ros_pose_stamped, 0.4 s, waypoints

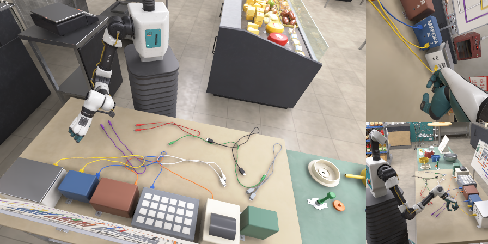R 427 -474 68, -19 -45 -87, 91 -41 0, 6, tips 17 32 106, 18 62 108, 6 43 74, -10 40 66, -22 39 60. Base. Camera 1145 -221 910, -61 26 -75, 32 95 7
pose: {position: {x: 0.4266, y: -0.4743, z: 0.0675}, orientation: {x: 0.812, y: 0.527, z: -0.210, w: 0.138}}
gripper: {position: 0.0059}
thumb: {thumb_x: 0.0175, thumb_y: 0.0318, thumb_z: 0.1062}
index: {index_x: 0.0181, index_y: 0.0620, index_z: 0.1080}
middle: {middle_x: 0.0059, middle_y: 0.0434, middle_z: 0.0740}
ring: {ring_x: -0.0098, ring_y: 0.0401, ring_z: 0.0661}
little: {little_x: -0.0215, little_y: 0.0393, little_z: 0.0597}
base: {forward: 0.0000, left: 0.0000, turn_left: 0.000}

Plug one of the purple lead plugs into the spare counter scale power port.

pose: {position: {x: 0.4103, y: -0.4468, z: 0.0597}, orientation: {x: 0.914, y: 0.344, z: -0.200, w: 0.077}}
gripper: {position: 0.0060}
thumb: {thumb_x: 0.0177, thumb_y: 0.0314, thumb_z: 0.1062}
index: {index_x: 0.0177, index_y: 0.0618, index_z: 0.1073}
middle: {middle_x: 0.0058, middle_y: 0.0435, middle_z: 0.0740}
ring: {ring_x: -0.0098, ring_y: 0.0402, ring_z: 0.0662}
little: {little_x: -0.0213, little_y: 0.0394, little_z: 0.0597}
base: {forward: -0.0001, left: 0.0000, turn_left: 0.000}
